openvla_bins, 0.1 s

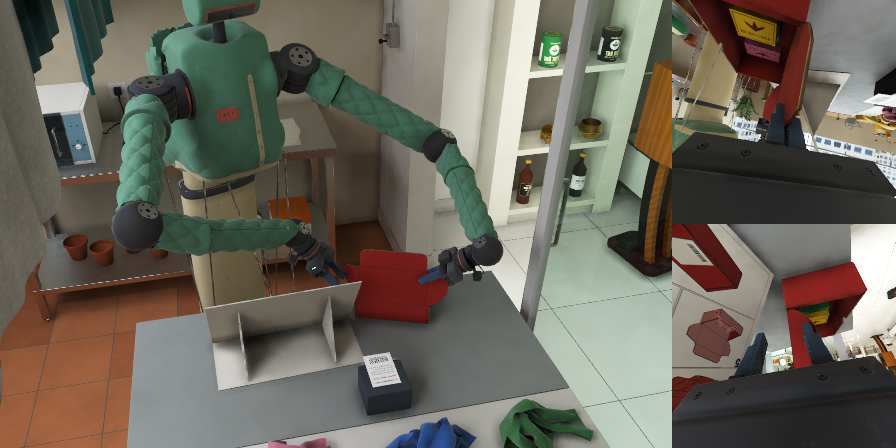R 14 171 1947, 65 69 32, 17 -53 83, 50. L 255 160 1895, -79 41 45, -15 58 -80, 2. Base. Camera 2138, -2 -83 -55

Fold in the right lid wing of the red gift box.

137 129 129 127 136 116 116 128 128 128 128 128 128 0 128 128 128
